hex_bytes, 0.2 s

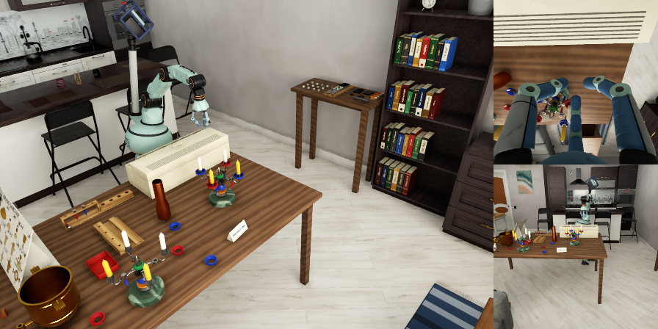R -308 877 1930, 0 100 -1, 97 0 24, 28, tips 0 -22 146, 19 11 146, -19 11 146. Base. Camera 1230, -3 52 85, 100 6 0

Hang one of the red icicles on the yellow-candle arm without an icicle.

800800800800800800CE18008008008008008008008008005E976C8B0
